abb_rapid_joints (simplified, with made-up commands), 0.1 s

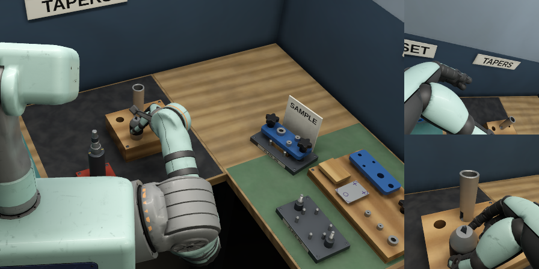R joints 24 13 -1 99 42 -77 70, 570 -179 945, 26 59 -77, 92 -40 0, 27, tips 13 12 105, 13 67 106, 5 37 62. L joints 61 86 -23 130 -116 65 -75, 438 158 1309, 24 -89 -40, -91 -35 23, 81, tips 13 10 103, 18 -89 104, 3 -89 105. Torso joints 314. Camera -492 -159 1900, 72 -13 -68, -11 -99 8
T_ROB_R: MoveAbsJ [23.6,12.9,-1.2,98.8,42.1,-77.1,70.0], v10, fine, tool0;
T_ROB_R: g_MoveTo 26.9;
T_ROB_R: Set_thumb [12.9,12.2,104.8];
T_ROB_R: Set_index [12.7,66.8,105.8];
T_ROB_R: Set_middle [5.3,36.6,62.2];
T_ROB_L: MoveAbsJ [61.4,86.1,-23.1,130.2,-116.1,65.2,-75.3], v10, fine, tool0;
T_ROB_L: g_MoveTo 80.6;
T_ROB_L: Set_thumb [12.7,10.3,103.3];
T_ROB_L: Set_index [17.8,-89.0,104.3];
T_ROB_L: Set_middle [3.4,-89.5,105.3];
Set_torso [313.7];

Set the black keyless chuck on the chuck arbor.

T_ROB_R: g_MoveTo 21.2;
T_ROB_R: Set_thumb [12.9,16.2,104.8];
T_ROB_R: Set_index [12.7,61.4,105.8];
T_ROB_R: Set_middle [5.3,36.7,61.8];
